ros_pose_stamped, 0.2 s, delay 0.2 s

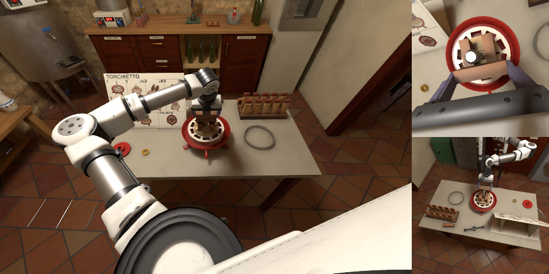R 739 -198 211, 32 -10 -94, -31 -95 -1, 93. Base. Camera 242 -25 696, 60 -21 -77, -33 -95 0
pose: {position: {x: 0.7393, y: -0.1976, z: 0.2106}, orientation: {x: 0.973, y: -0.157, z: 0.170, w: 0.024}}
gripper: {position: 0.0930}
base: {forward: 0.0000, left: 0.0000, turn_left: 0.000}

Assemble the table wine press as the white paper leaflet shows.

pose: {position: {x: 0.7397, y: -0.1977, z: 0.1989}, orientation: {x: 0.973, y: -0.157, z: 0.170, w: 0.024}}
gripper: {position: 0.0830}
